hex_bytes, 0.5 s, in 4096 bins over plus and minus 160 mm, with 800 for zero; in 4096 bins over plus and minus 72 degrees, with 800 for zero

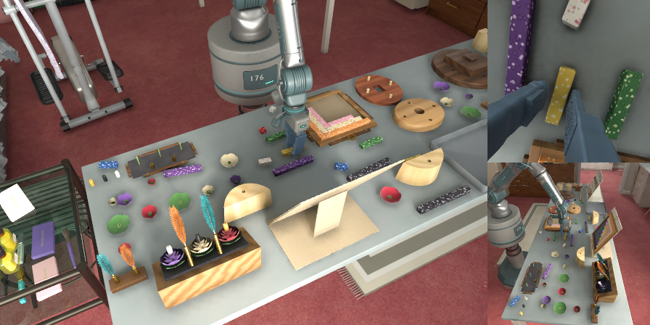R 118 836 863, 0 100 -1, -38 1 93, 27. Base. Camera 860, -3 73 69, 100 5 0

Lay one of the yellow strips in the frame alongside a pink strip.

7F6807863808804800DCB800800800
